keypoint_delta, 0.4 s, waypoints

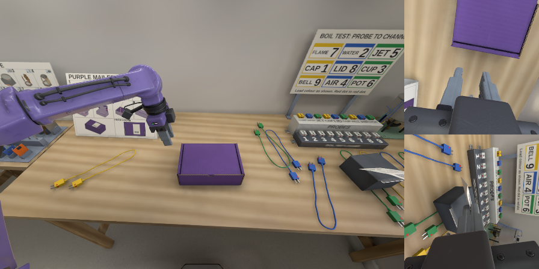R 568 348 202, -6 53 85, -3 -85 53, 0. L -121 372 379, 14 99 -1, 1 -1 -100, 30. Base. Head 0 43. Camera 523, 0 68 73, 100 0 0

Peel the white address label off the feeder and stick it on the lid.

R391450570510543461511542474 L500500500 B500500500
